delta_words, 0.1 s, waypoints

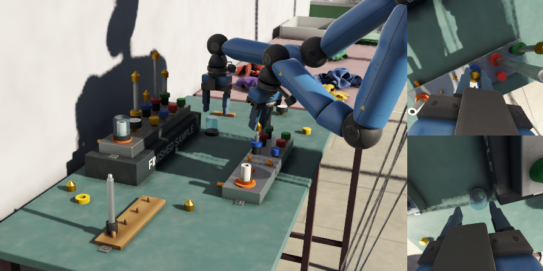R 59 564 1768, 0 100 -2, -89 1 45, 63. L 176 526 1515, -15 96 23, 83 0 56, 24. Base. Camera 655, 1 35 94, 100 -3 0

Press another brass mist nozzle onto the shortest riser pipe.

R left 10 down 5 near 1 tipaway 2 ccw 25 tipleft 1 L right 1 ccw 1 close 23 B500500500
